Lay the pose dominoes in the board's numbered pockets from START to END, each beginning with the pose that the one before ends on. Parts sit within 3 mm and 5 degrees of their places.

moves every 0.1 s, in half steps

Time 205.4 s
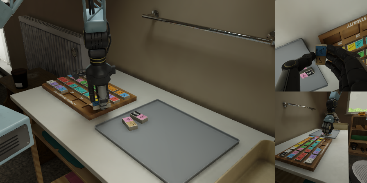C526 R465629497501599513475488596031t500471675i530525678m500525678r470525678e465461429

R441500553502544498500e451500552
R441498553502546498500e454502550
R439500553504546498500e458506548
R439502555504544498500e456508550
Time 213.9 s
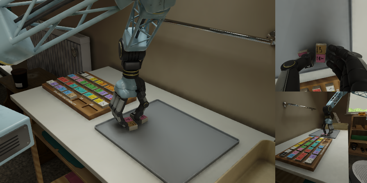C526 R497639479498600499410498457041t500467676i530531678m500531679r470530678e511496391

R500518500
R500510500
hold
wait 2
Rt500504500i500496500m500495500r500496500
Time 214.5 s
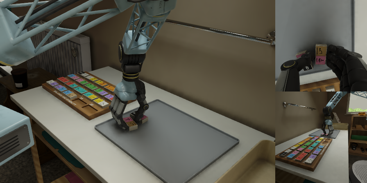C526 R496641479498600499410498457041t500467676i530531678m500531679r470530678e512498392

Rt500506500i500494500m500494500r500495500
Rr500495500
Rt500506498i500497499m500497499r500498499
Rt500511496i500495498m500495498r500495498
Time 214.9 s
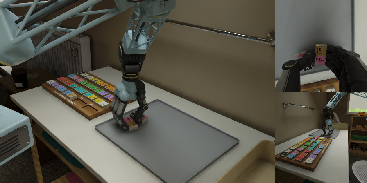C526 R497641479498600499410498457033t500470676i530527679m500527679r470526678e511498392

Rt500514495i500493498m500493498r500494498
R500490500t500512496i500494498
R500472500t500513496i500493498m500493498r500493498
R498460502500502500500
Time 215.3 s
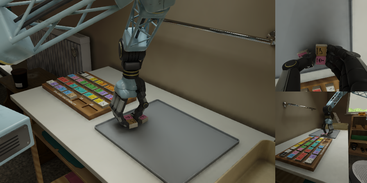C526 R497637479498600499410498457031t500472676i530526678m500526678r470526678e511496391

R494460504500508500500
R483464511500520502500
R471470519500538504500e485478513
R461478528500556504500e481476529
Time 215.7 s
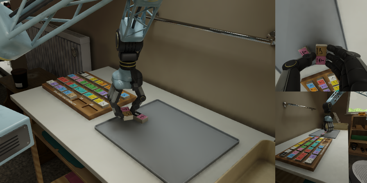C526 R492630482496600500403496477031t500472676i530526678m500526678r470526678e507490392

R452486534500570504500e476472541
R446492537500576504500e472470547
R446496537502576504500e467468550
R448500536504572502500e463468550
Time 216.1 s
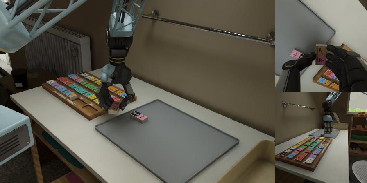C526 R481629490494600504405494532031t500472676i530526678m500526678r470526678e501483402

R448498534504572502500
R448498532504570502500
R450498534504568502500
R452500532504568502500
